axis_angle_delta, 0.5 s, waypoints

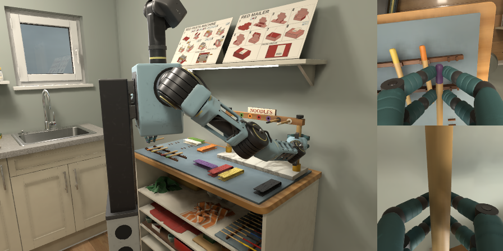R 703 48 1060, 69 72 0, -72 69 0, 5, tips 19 -11 131, 19 11 131, -19 10 131, -19 -11 131. L 81 666 956, 4 2 -100, -34 94 1, 4, tips 19 9 131, 19 -11 131, -19 -11 131, -19 9 130. Base. Camera -85 -911 1368, 25 95 -20, 96 -26 -2

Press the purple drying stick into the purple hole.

right position: 0.0 0.0 0.0; gripper: 0.5; thumb: 0.0 0.0 0.1; index: 0.0 0.0 0.0; middle: 0.0 0.0 0.0; ring: 0.0 0.0 0.0
left position: 15.2 -11.5 9.0; rotation: 0.10 -0.49 -0.87 32.6; gripper: 0.0; thumb: 0.0 -1.7 -0.9; index: 0.0 2.6 -1.6; middle: 0.0 2.7 -1.6; ring: 0.0 -2.6 -1.6
base: 0.0 0.0 0.0
